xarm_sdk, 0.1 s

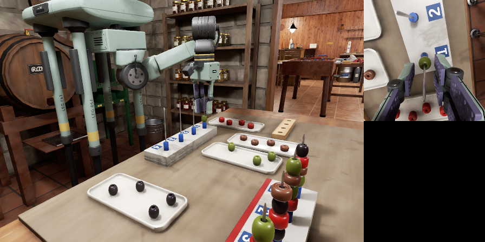R 580 -18 112, 0 0 -100, -97 24 0, 28. Base. Camera 942 -661 291, -55 78 -29, 82 57 -3
arm.set_servo_cartesian([579.7, -17.7, 111.5, -179.8, 0.1, -104.1])
arm.set_gripper_position(195)
base.move(0.0, 0.0, 0.0)

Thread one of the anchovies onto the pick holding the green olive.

arm.set_servo_cartesian([580.5, -17.1, 157.6, -179.8, 0.1, -104.6])
